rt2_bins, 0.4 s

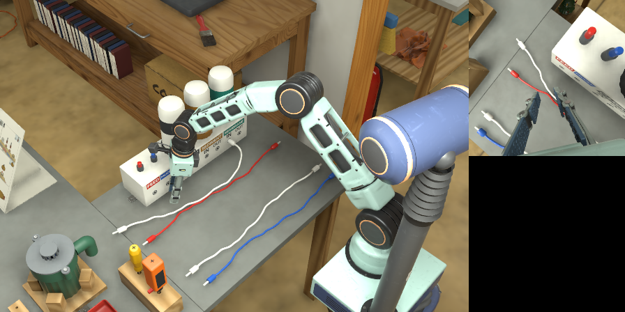R 615 184 103, 13 16 -98, 80 -60 0, 36. Base. Camera -287 819 1422, 49 -48 -73, -71 -71 0

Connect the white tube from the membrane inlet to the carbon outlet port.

0 150 194 124 129 128 179 189 128 128 128
